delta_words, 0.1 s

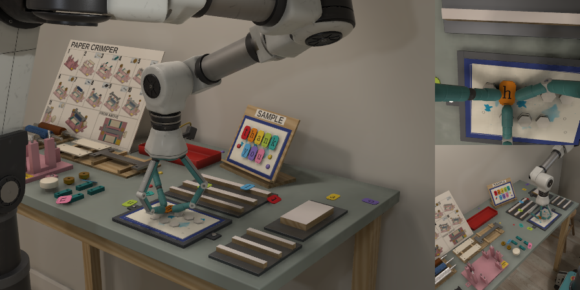R -106 516 1152, -2 100 4, 42 4 -91, 18, tips 0 -16 168, 14 10 168, -12 6 166. Base. Camera 510, 0 29 96, 100 0 0

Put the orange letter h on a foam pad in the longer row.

R down 2 tipaway 0 close 15t500502499i498495498m500500500 B500500500
